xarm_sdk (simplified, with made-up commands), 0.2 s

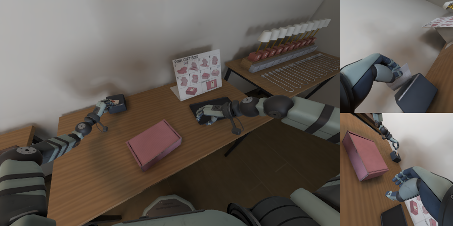R 446 -203 1003, 12 18 -98, 56 80 21, 30, tips 12 18 105, 18 60 105, 3 61 105, -10 61 102. L 686 291 922, 75 -34 -57, -51 25 -82, 0, tips 13 -39 103, 18 -48 105, 3 -48 104, -11 -46 102. Base. Camera 131 -9 1455, 64 -7 -76, -11 -99 0
right.set_servo_cartesian([446.2, -202.6, 1002.8, 167.6, 0.0, 145.3])
right.set_gripper_position(317)
right.move_thumb(12.3, 17.9, 105.0)
right.move_index(17.8, 60.4, 105.0)
right.move_middle(3.1, 60.7, 105.4)
right.move_ring(-10.5, 61.3, 101.9)
left.set_servo_cartesian([685.5, 290.6, 921.8, -124.7, 0.5, -115.1])
left.set_gripper_position(0)
left.move_thumb(13.3, -39.3, 102.6)
left.move_index(18.2, -47.7, 104.8)
left.move_middle(3.2, -47.6, 103.8)
left.move_ring(-10.5, -46.0, 101.6)
base.move(0.0, 0.0, 0.0)

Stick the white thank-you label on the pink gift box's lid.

right.set_servo_cartesian([447.1, -202.6, 1002.2, 167.7, 0.0, 145.3])
right.move_thumb(12.2, 17.9, 105.0)
right.move_middle(3.1, 60.8, 104.6)
right.move_ring(-10.7, 61.3, 101.6)
left.set_servo_cartesian([666.4, 297.4, 953.7, -124.8, 0.5, -115.4])
left.move_thumb(14.2, -52.6, 96.6)
left.move_index(17.0, -38.1, 100.8)
left.move_middle(3.2, -44.6, 102.8)
left.move_ring(-10.0, -43.4, 100.6)
base.move(-0.1, -0.2, 0.0)
